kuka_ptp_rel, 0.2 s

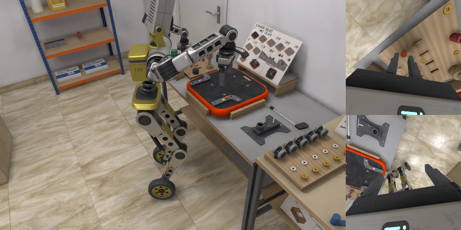R joints 153 57 -128 89 -59 108 -132, 392 -361 439, 0 0 -100, -38 -93 0, 110. L joints 74 117 -105 107 88 -61 -119, 179 561 74, 0 0 -100, 95 -32 0, 25. Torso joints 393. Base. Camera 245 -1496 1127, -8 78 -62, 100 4 -7

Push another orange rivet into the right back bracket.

R: PTP_REL {A1 0.05, A2 0.09, A3 -0.01, A4 0.05, A5 -0.03, A6 0.03, A7 -0.02}
L: PTP_REL {A1 -0.41, A2 -1.70, A3 -2.38, A4 -1.19, A5 -0.48, A6 2.83, A7 0.58}
L: GRIP(24.0)
